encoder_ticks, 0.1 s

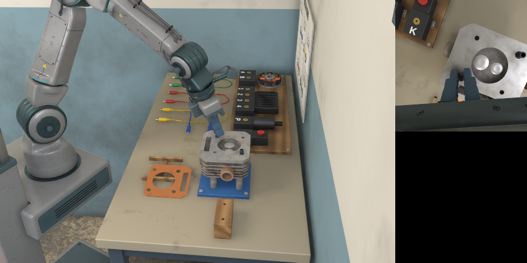R joints 22 21 -58 110 40 50 117, 265 -455 978, 25 -20 -95, -61 -79 0, 8. Torso joints 434. Base. Camera -614 -989 1619, 70 48 -53, 55 -84 -3
2302,2290,1383,3294,2499,2621,3382,8,434,0,0,2048

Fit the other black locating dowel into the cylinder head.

2305,2294,1387,3296,2504,2618,3378,0,434,0,0,2048
